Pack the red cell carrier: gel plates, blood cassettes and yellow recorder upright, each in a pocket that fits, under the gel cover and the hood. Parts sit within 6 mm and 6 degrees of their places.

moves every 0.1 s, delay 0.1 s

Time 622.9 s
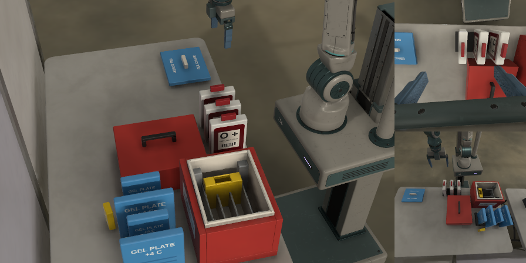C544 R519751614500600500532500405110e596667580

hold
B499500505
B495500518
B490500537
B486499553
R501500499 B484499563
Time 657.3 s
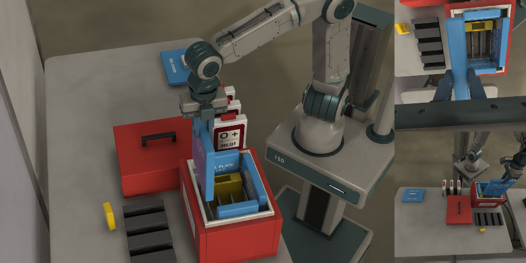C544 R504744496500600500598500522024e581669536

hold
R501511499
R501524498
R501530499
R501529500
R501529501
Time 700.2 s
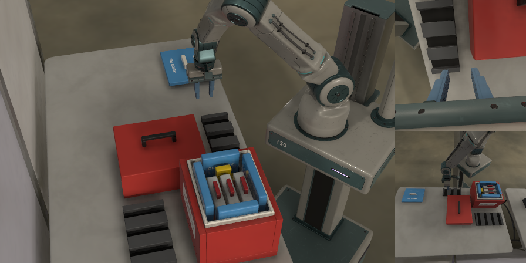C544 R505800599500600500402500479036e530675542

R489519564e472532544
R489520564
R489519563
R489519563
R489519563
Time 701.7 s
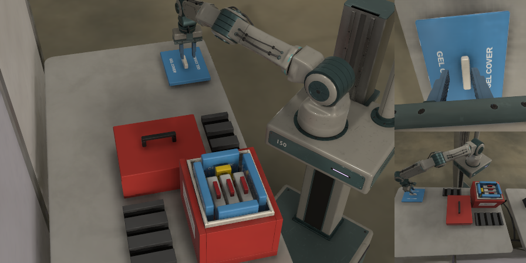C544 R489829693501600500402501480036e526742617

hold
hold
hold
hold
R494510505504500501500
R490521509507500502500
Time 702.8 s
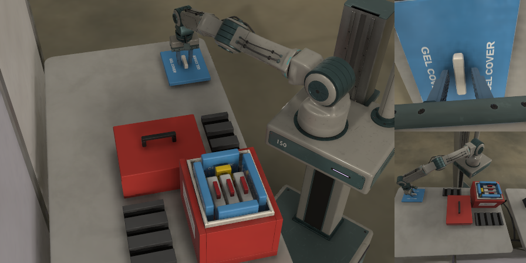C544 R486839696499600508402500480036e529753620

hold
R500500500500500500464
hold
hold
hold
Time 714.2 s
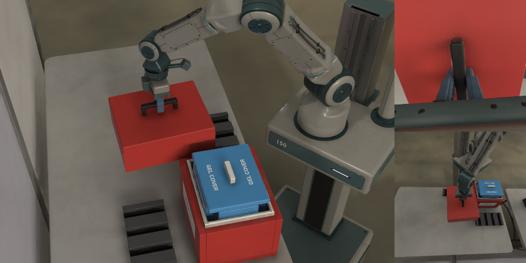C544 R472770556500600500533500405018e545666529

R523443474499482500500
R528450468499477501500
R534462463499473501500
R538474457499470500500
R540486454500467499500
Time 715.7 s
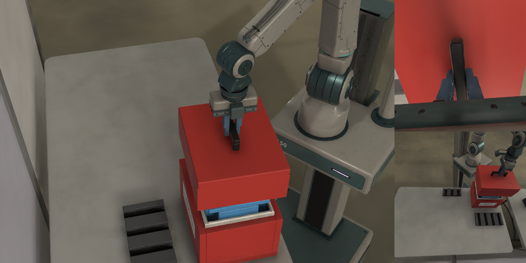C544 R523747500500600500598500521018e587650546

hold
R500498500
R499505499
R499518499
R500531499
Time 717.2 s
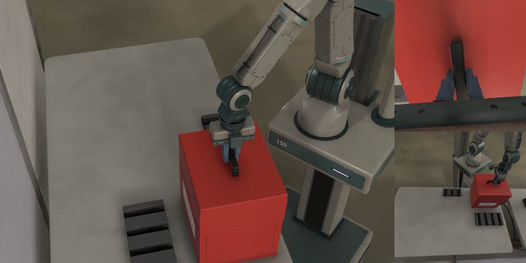C544 R523771499500600499598500521018e578653532

hold
hold
R500500500
hold
hold
R500488500
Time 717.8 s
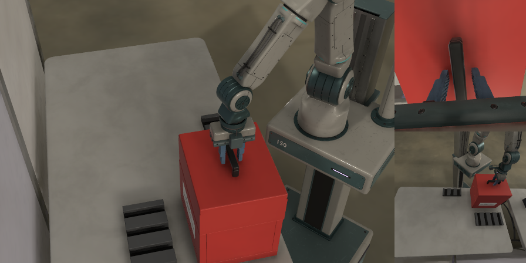C544 R523772499500600499598500522037e578653532

R500475500
R500462500
R500453500
R500449500
R501452500
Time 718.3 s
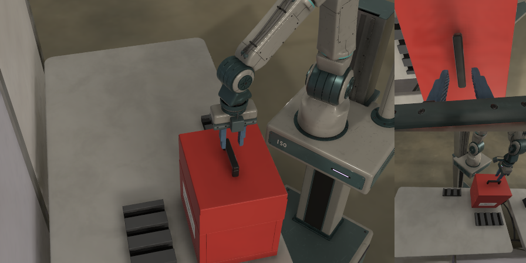C544 R523754499500600499598500521037e584650541

R500463500
R500475500
R500487500
hold
hold
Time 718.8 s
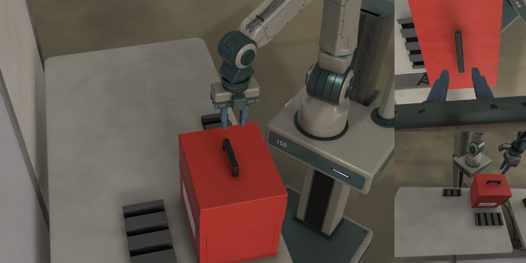C544 R523739499500600499598500521037e589650549

hold
hold
hold
hold
hold
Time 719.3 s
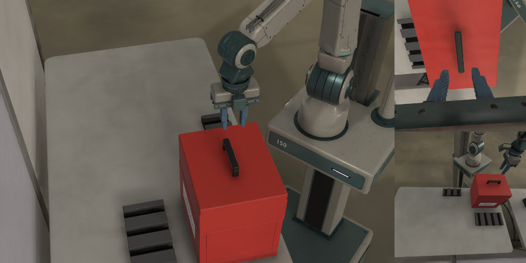C544 R523739499500600499598500521037e589650549

hold
hold
hold
hold
hold
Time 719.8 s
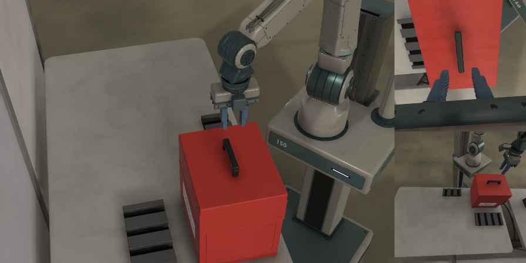C544 R523739499500600499598500521037e589650549

done
